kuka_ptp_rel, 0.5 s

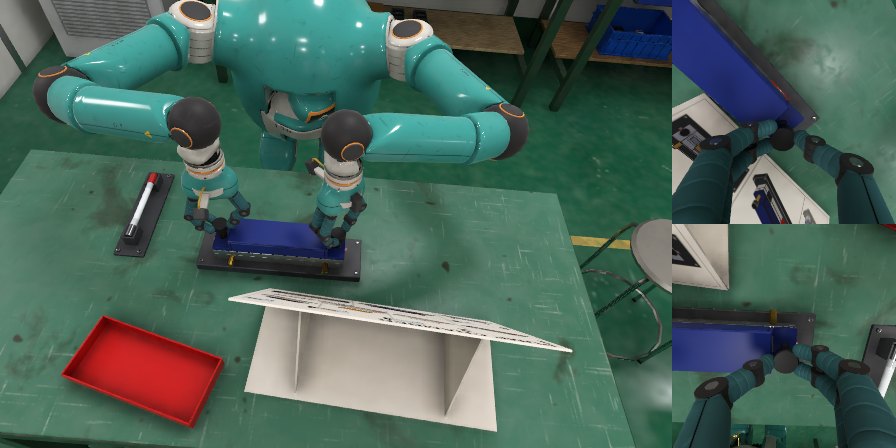R joints 118 57 -61 100 98 -103 156, 512 -107 103, 1 0 -100, 10 -100 0, 18, tips 0 -18 144, 12 17 146, -12 18 146. L joints 118 57 -61 100 -82 104 -155, 510 110 103, 0 1 -100, -69 72 1, 18, tips 0 18 145, 12 -15 145, -12 -18 146. Torso joints 324. Base. Camera 971 96 757, -59 1 -81, -6 100 6

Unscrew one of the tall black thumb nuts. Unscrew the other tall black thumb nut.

R: PTP_REL {A1 0.75, A2 0.32, A3 -0.85, A4 -0.12, A5 0.46, A6 0.71, A7 -52.17}
R: GRIP(3.6)
L: PTP_REL {A1 4.66, A2 1.97, A3 -6.81, A4 0.04, A5 3.31, A6 -4.59, A7 50.96}
L: GRIP(2.9)
L: SET_thumb({thumb_x 0.0, thumb_y 5.0, thumb_z 3.5})
L: SET_index({index_x 0.0, index_y -4.1, index_z 2.3})
L: SET_middle({middle_x 0.0, middle_y -3.4, middle_z 2.9})
SET_torso({t1 -1.2})
